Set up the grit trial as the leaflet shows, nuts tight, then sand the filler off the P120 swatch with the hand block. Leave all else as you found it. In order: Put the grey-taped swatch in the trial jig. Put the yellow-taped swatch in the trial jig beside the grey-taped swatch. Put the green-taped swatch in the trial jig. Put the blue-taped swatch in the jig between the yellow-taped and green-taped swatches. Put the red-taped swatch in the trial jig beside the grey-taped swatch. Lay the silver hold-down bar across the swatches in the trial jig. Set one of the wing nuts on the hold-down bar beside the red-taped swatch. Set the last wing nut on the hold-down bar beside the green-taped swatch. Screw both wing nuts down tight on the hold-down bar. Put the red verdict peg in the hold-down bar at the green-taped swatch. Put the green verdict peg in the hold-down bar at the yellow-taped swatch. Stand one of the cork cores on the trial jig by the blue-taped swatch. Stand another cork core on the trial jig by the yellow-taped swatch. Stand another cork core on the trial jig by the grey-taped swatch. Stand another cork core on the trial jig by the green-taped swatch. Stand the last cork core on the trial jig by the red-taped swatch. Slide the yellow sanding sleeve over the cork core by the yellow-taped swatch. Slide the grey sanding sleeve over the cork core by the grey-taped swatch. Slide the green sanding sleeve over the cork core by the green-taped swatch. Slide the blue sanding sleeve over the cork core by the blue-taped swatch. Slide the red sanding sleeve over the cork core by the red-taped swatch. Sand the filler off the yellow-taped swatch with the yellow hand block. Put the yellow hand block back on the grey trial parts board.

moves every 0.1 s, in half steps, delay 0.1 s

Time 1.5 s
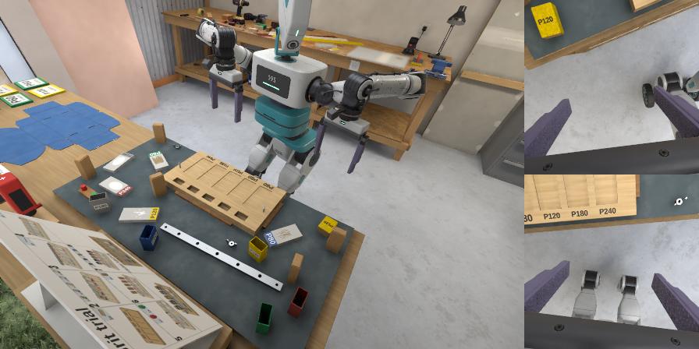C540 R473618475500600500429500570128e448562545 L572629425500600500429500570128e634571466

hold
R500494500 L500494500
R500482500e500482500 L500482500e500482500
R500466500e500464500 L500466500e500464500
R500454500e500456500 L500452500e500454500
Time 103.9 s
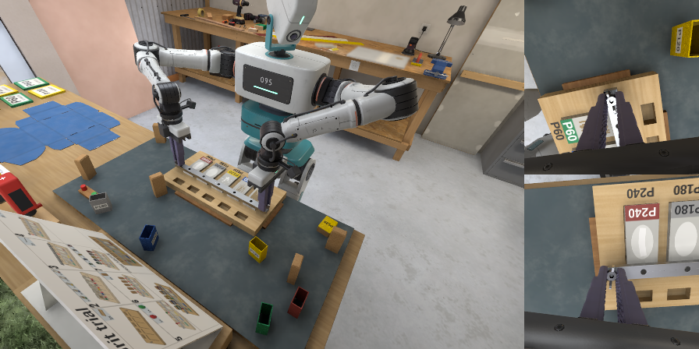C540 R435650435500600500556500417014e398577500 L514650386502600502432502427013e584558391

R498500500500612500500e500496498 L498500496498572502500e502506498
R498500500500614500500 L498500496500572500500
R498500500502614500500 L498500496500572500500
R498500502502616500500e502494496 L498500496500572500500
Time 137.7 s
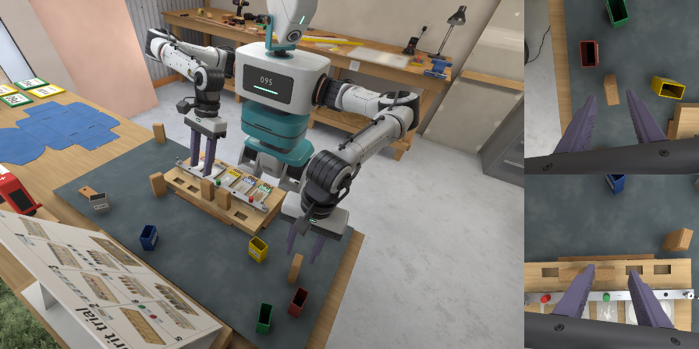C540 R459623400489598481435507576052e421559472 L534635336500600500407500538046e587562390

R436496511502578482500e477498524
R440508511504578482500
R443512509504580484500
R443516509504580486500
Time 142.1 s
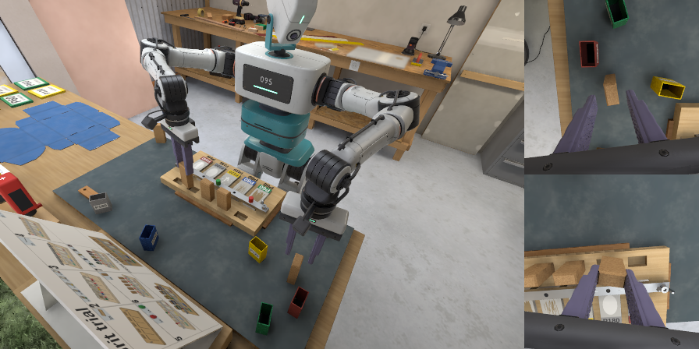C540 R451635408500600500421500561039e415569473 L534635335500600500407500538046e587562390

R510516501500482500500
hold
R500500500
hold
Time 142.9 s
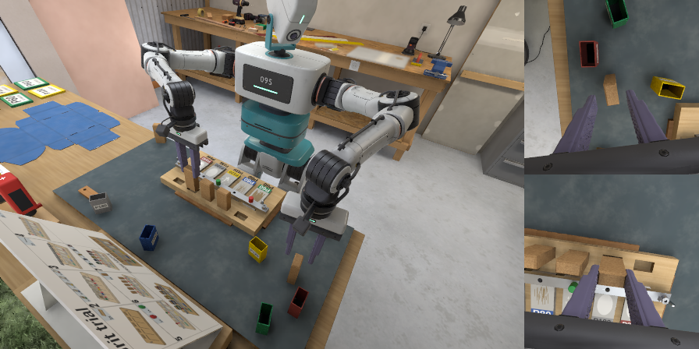C540 R452638407500600500414500552039e415570473 L534635336500600500407500538046e587562390

R500508500 L500544500
R500508500 L500546500
R500508500 L500536500
R500510502 L500522500
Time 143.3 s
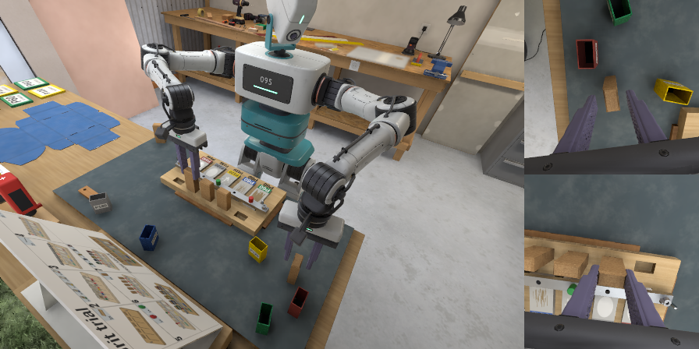C540 R452640407501600500415500552039e415571473 L534643335501600501407500537046e586566389

R500512500e502498498 L500516500500500500460
R500512500 L500508500500500500460
R500510500 L500504500500500500460
R500508500
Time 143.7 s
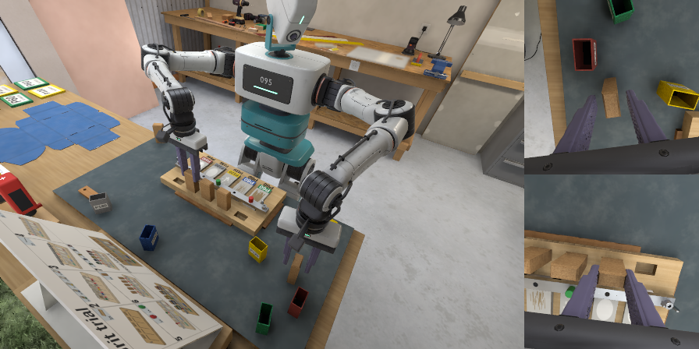C540 R452642408501600500415500552039e415572473 L534646335501600501407500537046e586567388

R500506500 L500500500500500500460
L500500500500500500477
hold
R500502500500500500500
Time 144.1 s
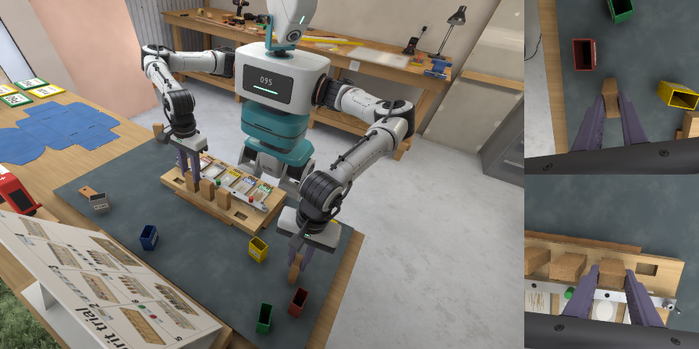C540 R452643408500600500415500552039e415572473 L534646336501600501407500537021e586567388

hold
hold
hold
R500502500500500500513
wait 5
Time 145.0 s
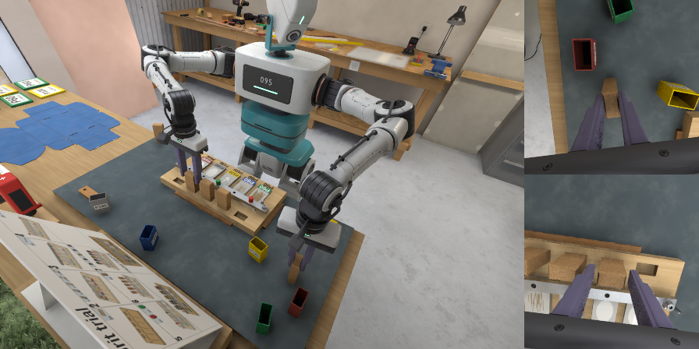C540 R452643408500600500415500552052e415572473 L534646336501600501407500537021e586567388

R500492500 L500488500
R500476500 L500466500
R498452500 L491442509500510500500
R498430504 L477422527500530500500e497462510
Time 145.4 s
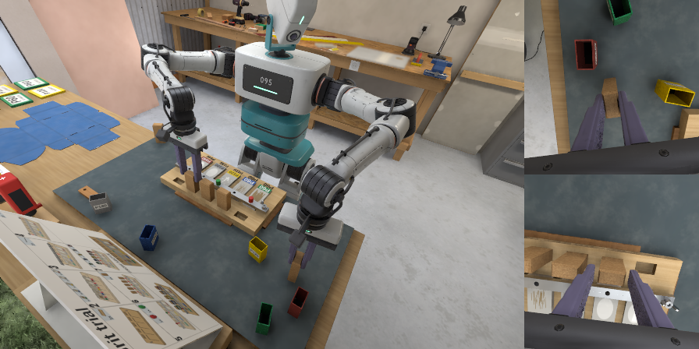C540 R452638408500600500415500552052e415570473 L534639336500600501408500540021e586565389

R488420521500496500500 L460424550500552500500e497458512
R468422549502490500500 L444444568500568500500e493468509
R449442575504484500512 L437468577500578498500e487482505
R437474593506480501500 L437484575500580498500e484488502
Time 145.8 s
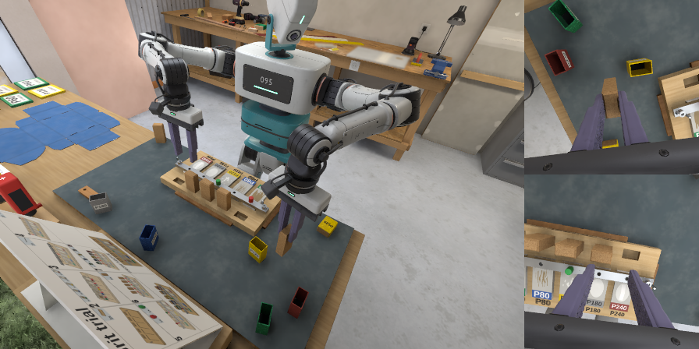C540 R446622417500600501412499547052e410563482 L523627349501600499437501578021e585558391

R432498603506478499500 L437494573502580500500e480490502
R429510605508476499500 L437496571502580500500
R429516605508474499500 L439498573500582500500
R431518605508474499500e464522601 L439502575500582500500
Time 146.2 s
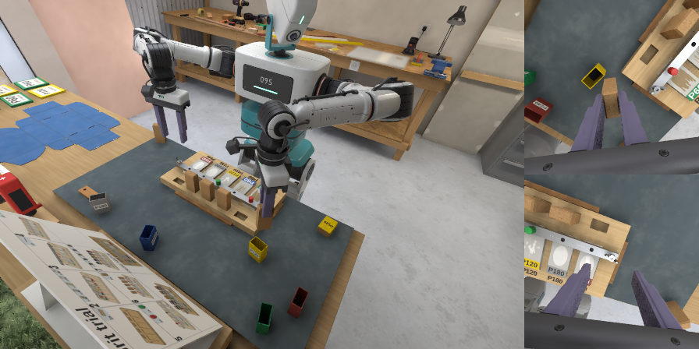C540 R431623439500600505405499530064e399566503 L509626365501600499493501600021e579556391

R431516605508474499500e474518600 L437518575502576500500
R429516605508472499500 L442538570502570500500
R430516603508474499500 L456550553500556500500e464516494
R431516605508476499500 L477552527500536500500e478516495
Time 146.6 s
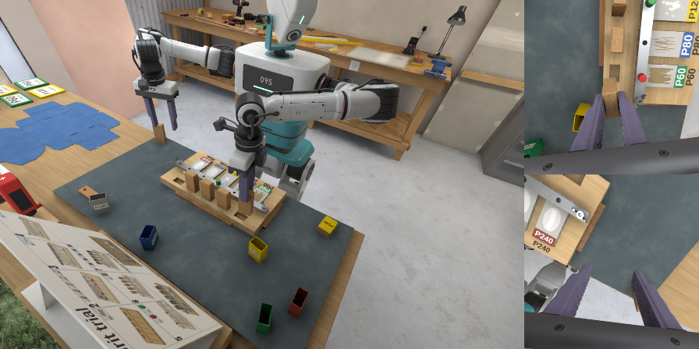C540 R416626462500600509401499511064e394572526 L497633380502600498544501590021e571558390

R432518603508478499500 L491538509502518500500
R436522597506482499500 L498518502
R447526578506486499500
R466532552504492500500
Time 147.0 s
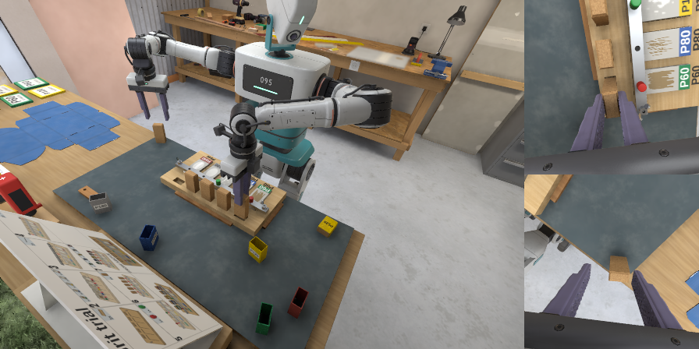C540 R402631482500599513400500496064e396579547 L496638381501600499551500586021e569561390

R481526526502496500500
R493512509
hold
hold
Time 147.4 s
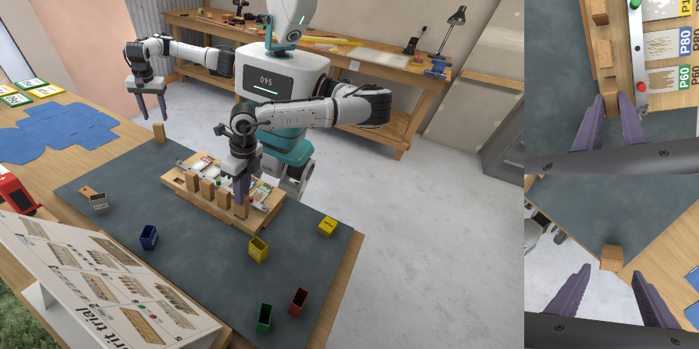C540 R400634486500599514400500495064e397580550 L496638381501600499551500586021e569560390

L500504498
R500504500 L500506498500500502500
R502524498 L502508498
R502546498502498502500 L502506500
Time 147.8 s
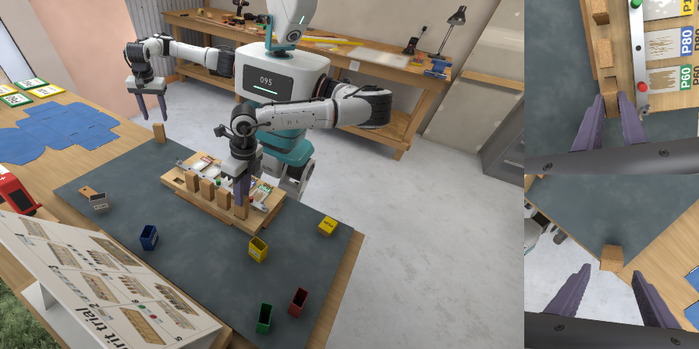C540 R400636485500599514400500495064e397581550 L496639381500600499551501586021e570561389

R502546500 L500508500
R500536500 L498508500
R500524500 L498514500
R500516498500500500460 L500520498
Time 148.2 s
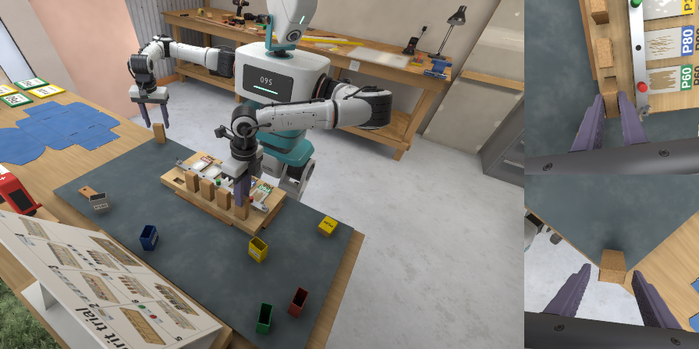C540 R400644486498599515400499494064e397582550 L496639381501600499551501586021e569561389

R500510498500500500460 L500522498
R500506498500500500460 L502526496
L504526496
L507526495
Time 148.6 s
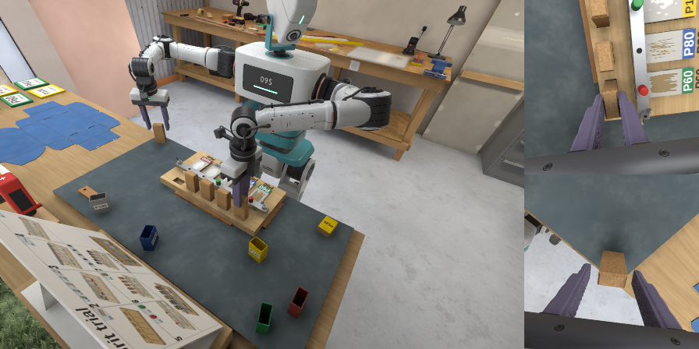C540 R400646486498599515400499494050e397582550 L495640381499600499551501586021e569562389

R500498496500500500460
R500498496500500500490
R498498498500500500490
R498500498500500500490
hold
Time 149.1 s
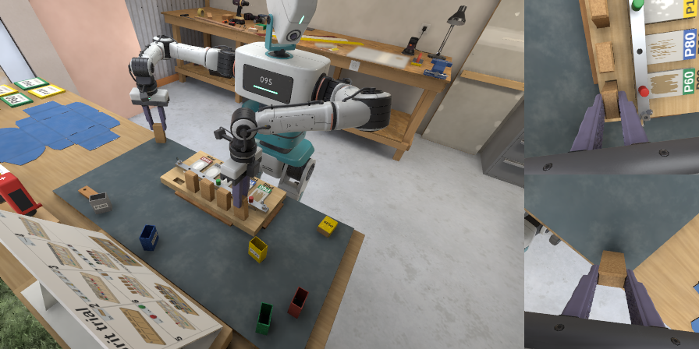C540 R400646486498599514400499494039e397582551 L495641381499600499551501586021e569563389

hold
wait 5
R500500496
hold
hold
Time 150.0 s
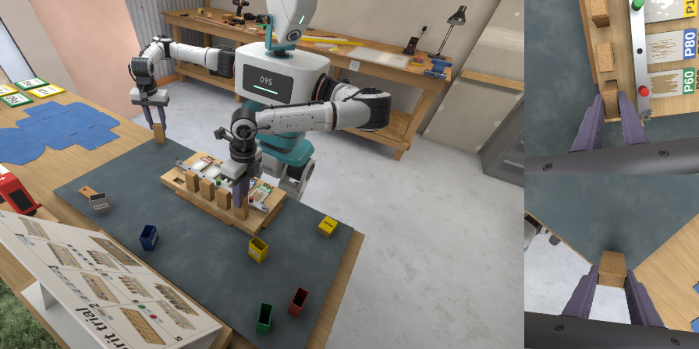C540 R400646485498599514400499494039e397582550 L495641381499600499551501586021e570563389

hold
L509514495
L509508495
R500498498 L509504495
L506498497
L502492498
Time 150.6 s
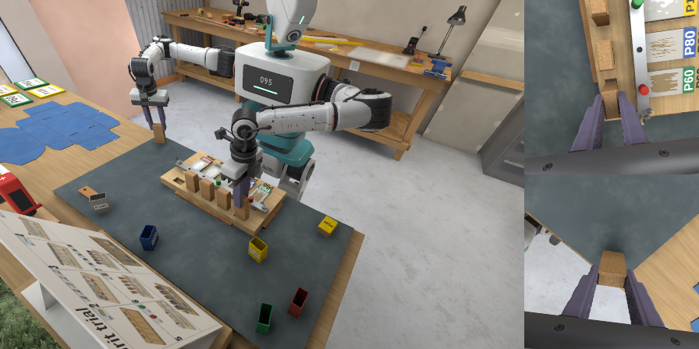C540 R400646485498599515400499494039e397582550 L496641381500600499551501586021e570562389

L500488500
L500486500
L500488500
L500492500
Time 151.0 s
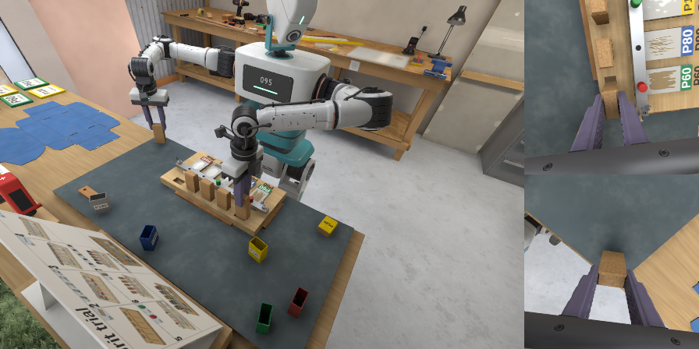C540 R400646485498599515400499494039e397582550 L496638381500600499551501586021e570561389

hold
hold
hold
L498502500502502504500
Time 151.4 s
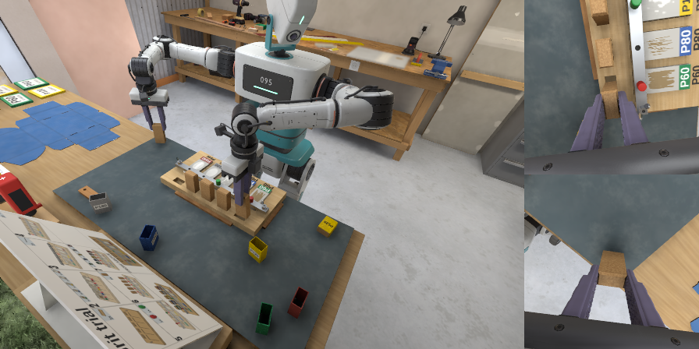C540 R400646485498599515400499494039e397582550 L496638381500600499551501586021e570561389

L498506498505502511500
L500508498509500513500
L500506500509500511500e525510497
L500504502
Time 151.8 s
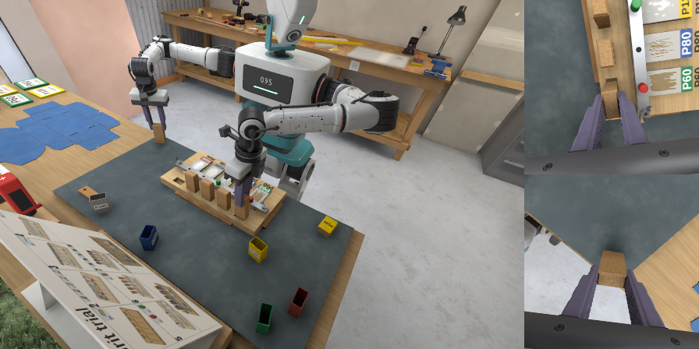C540 R400646485498599515400499494039e397582550 L496639381493600504552500586021e575564388

L500502500500500502500
L500504500
L500506500
L500506500
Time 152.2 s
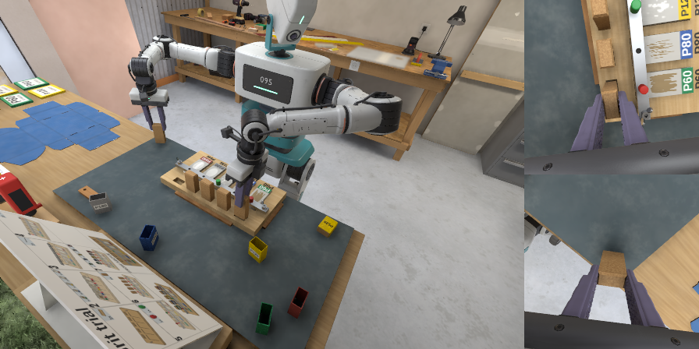C540 R400646485498599515400499494039e397582550 L496640381492600504552501586021e576564388

L500506500
L500506500
L500508500
L500512500
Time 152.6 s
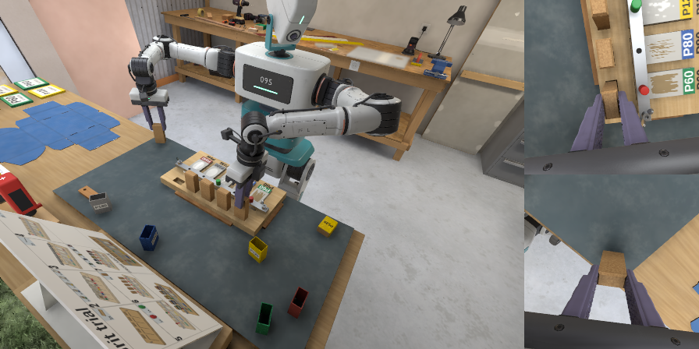C540 R400646485498599514400499494039e397582550 L496641381491600504552501586021e576565388

L500516498
L500516498500500500500
L500512498
L500508498
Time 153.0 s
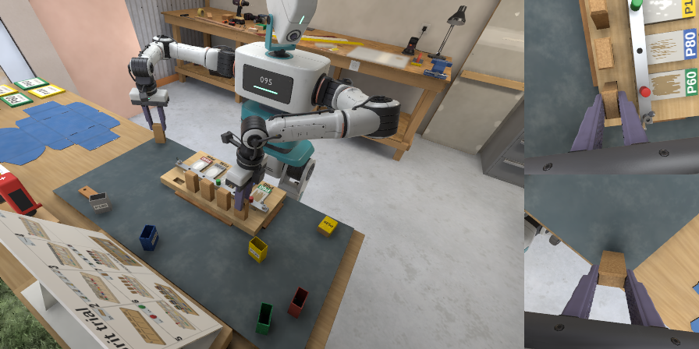C540 R400646485498599515400499494039e397582550 L496644381491600505552501585021e575566388

L500506498
hold
hold
L500502498500500500513
hold
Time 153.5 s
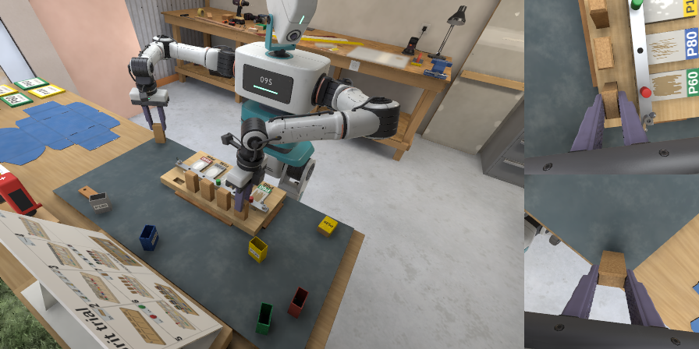C540 R400646485498599514400499494039e397582550 L496644381491599505552500585021e575566388

hold
L500502500498500500500
R502496498 L500498502
R505478493 L500482500
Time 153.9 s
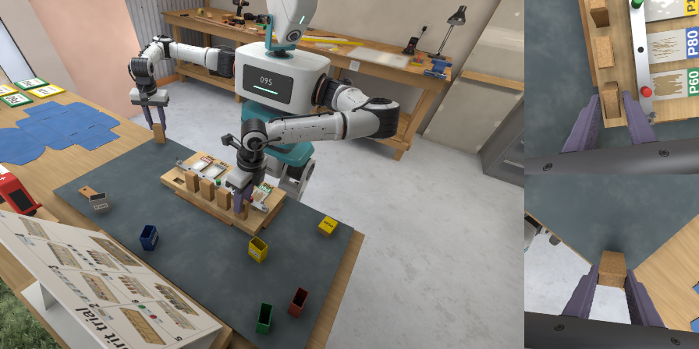C540 R400646485498599515400499494039e397582550 L496644381491600504552501585034e575566388

R510456479500502500500 L500462500e501478506
R528448449500510500500e487472442 L500438498500498500500e501468508
R546448419500516500500 L503426492500490498500e501466510
R556456400500522500500 L516434468502462496500e503468510
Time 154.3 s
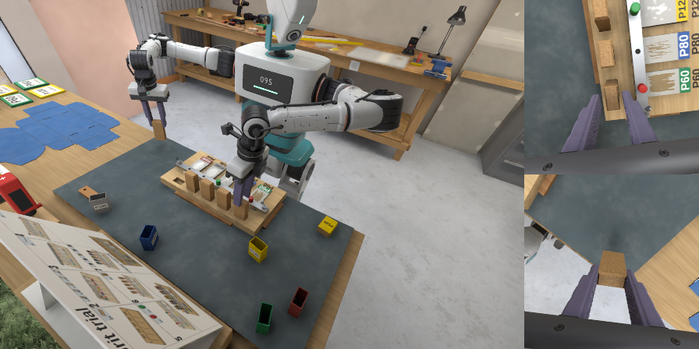C540 R406635475499599515400499500039e394577538 L496632380491600504549501587034e576561389

R559466392500526500500 L527454445505432493534
R561470390498528500500 L530486435503418492500
R561472388498530500500 L530514437501416492500
R561472390498530498500e527470388 L529530439501416492500e494504497
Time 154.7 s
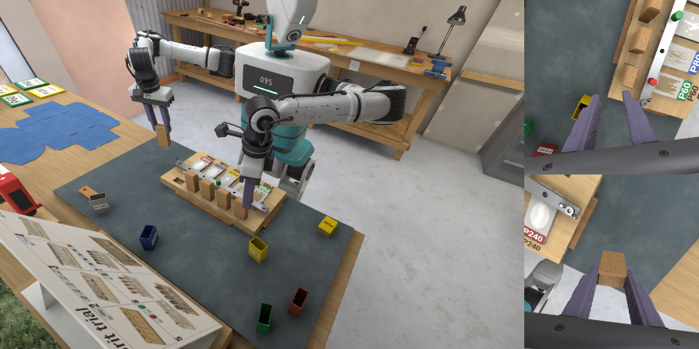C540 R419628451502599515402499521039e396571512 L502628367495600502495497600037e577559390

R561474390498530500500e537470392 L527534441501416492500e490504499
R561480388498530500500e547476395 L527540443499416494500e489510495
R559492390498528500500 L527544445499422494500e491516495
R551526405498524500500 L521546456498442496500
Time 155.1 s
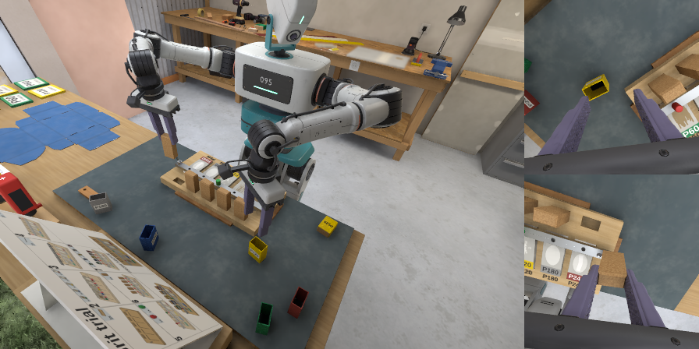C540 R433624427506599515409499542039e406565488 L508637355499600501437499578068e574561389

R541558426498520500500 L513542471498464498500
R521568458498514500500 L504524486498484500500
R504558484 L500506496498496500500
R498534500498502500500
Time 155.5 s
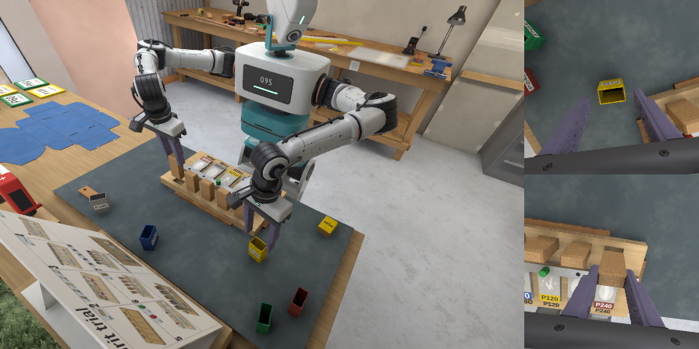C540 R439636416507599514414499552039e410571479 L510642351500600500425500566068e574563388

R498512502
hold
hold
L500500500
hold
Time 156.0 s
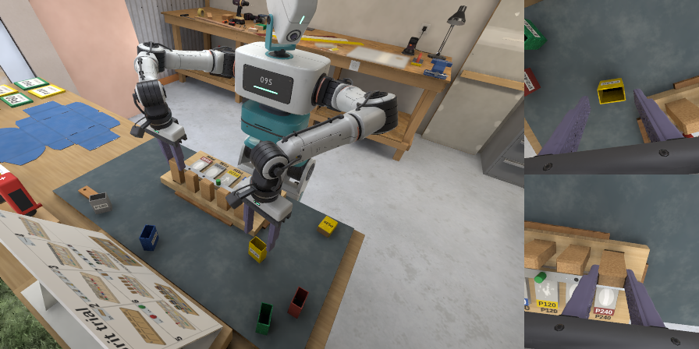C540 R439638417507599513415499552039e410572479 L510642351500600500425500567068e574563389

hold
R498500502
hold
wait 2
R502502502500502500500
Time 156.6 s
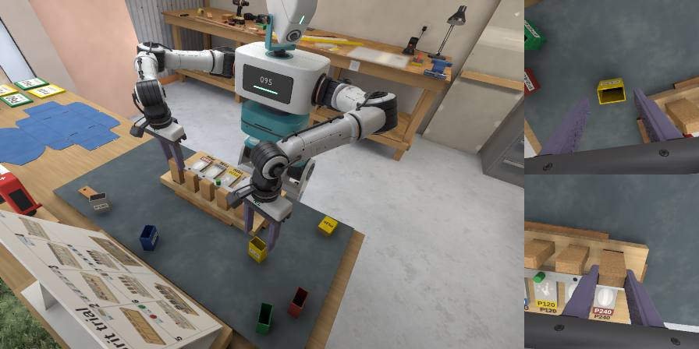C540 R438638417507599513415499552039e410572479 L510642351500600500425500567068e574563389

R502506502 L500504500
R500506502 L500524500
R500506502 L500542500500498500500
R500508500 L500544500
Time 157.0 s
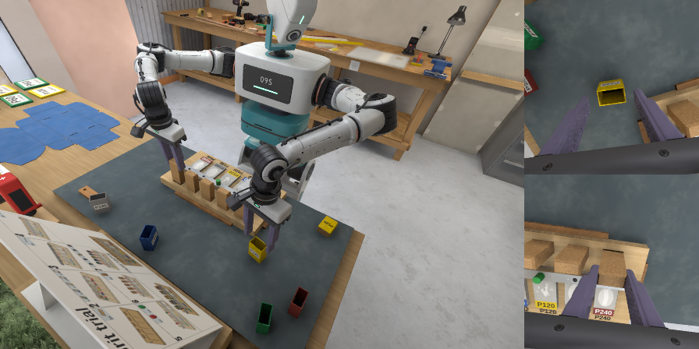C540 R438639417507599513415499553039e409573480 L510647351500600500425500566068e573566388

R500508500 L500534498
R500510500 L500524498
R500512500 L500516500500500500474
R500512500
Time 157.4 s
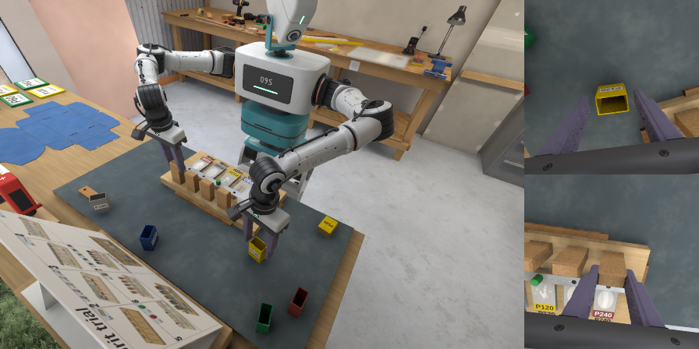C540 R438641417507599513415499553039e409574479 L510653351500600500425500566068e573568387

R500512500 L500504500
R500508500
R500506500
hold
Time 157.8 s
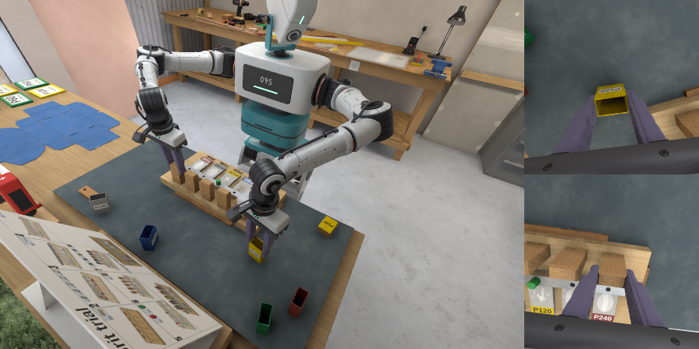C540 R438643417507599513415499553039e409575479 L510653351500600500425500566045e573569387

L500500500500500500496
hold
hold
R500500500500500500513
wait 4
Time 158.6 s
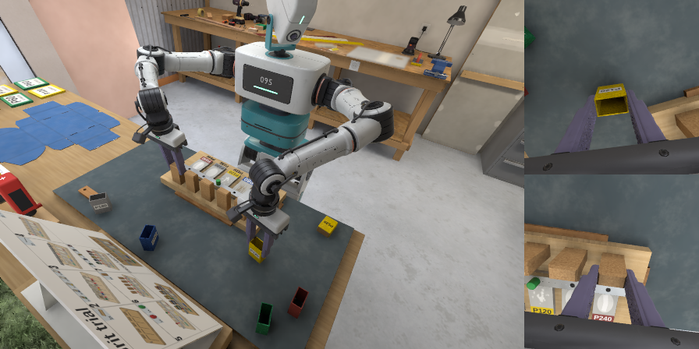C540 R438643417507599513415499553052e409575479 L510653351500600500425500566044e573569387

hold
R500492500 L500488500e498490502
R500478500 L500466500e501476506
R500456500 L498438504
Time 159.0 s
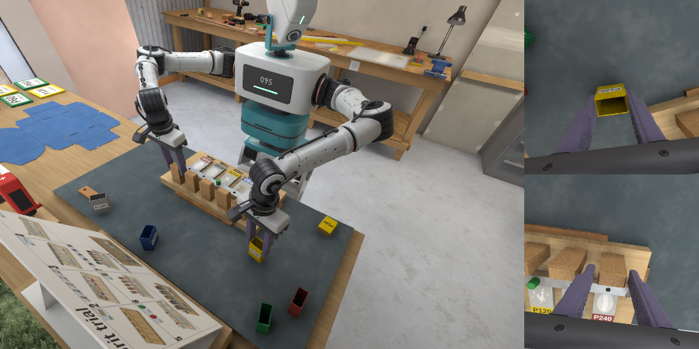C540 R438642417507599513415499553052e409574480 L510651350500600500425500566044e573566388

R500438500e506466503 L493412509500498500500
R483430490498504504497e510460499 L477404525500496500500
R455430473495512511500e515462496 L456412547500494500500
R427450455490520517500e515472492 L440434567500492498500
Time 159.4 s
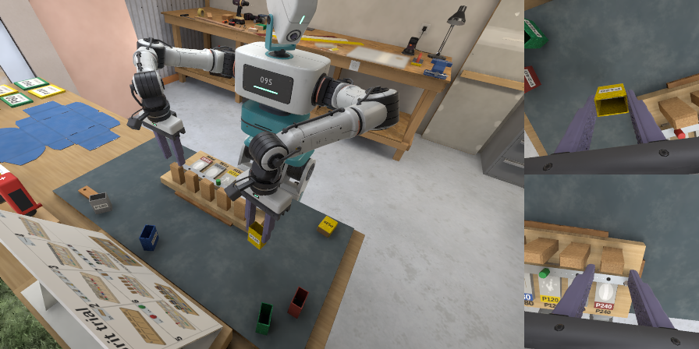C540 R436629415505599511416498555052e411566479 L506633355500600500423500564044e572557391

R406486443487528523500e513488491 L428454580502492500500
R397516438483532526500e509502489 L424472586502492500500
R395530435479534528500e507508489 L421480587502490500500
R395536435475534527500 L419482589500490500500
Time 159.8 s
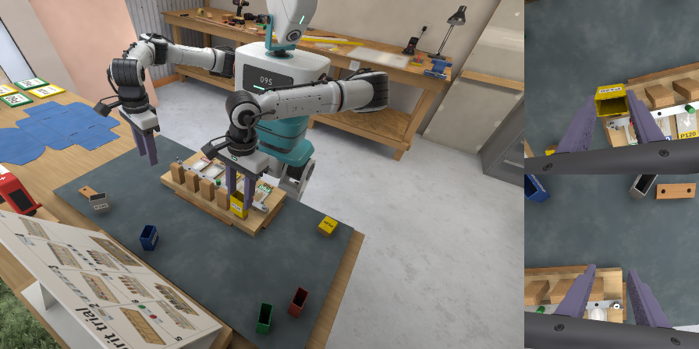C540 R416626403491600502431492572049e414565476 L491624372500600500419500559044e561551394

R397536438475534527500 L419482589500490500500
R400538440475532523500 L422490585502492502500e434484529
R406540441478526520500 L426502582502494502500
R425542453482518514500 L442516566500496500500
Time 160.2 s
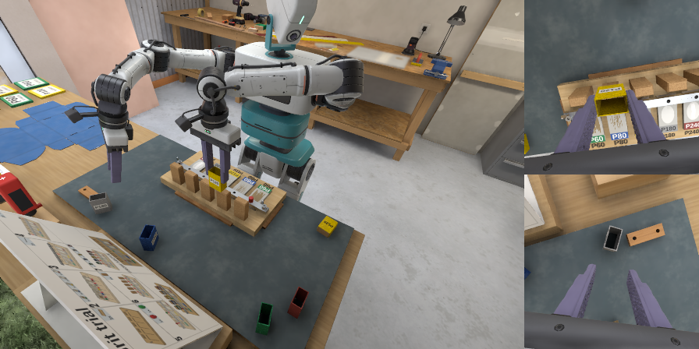C540 R394634390473596490452496587049e417571471 L474621391500600500415500553044e546548401

R453540470487512509500 L465532540500496500500
R476530483491506505500 L484530516
hold
R500504498 L500502500
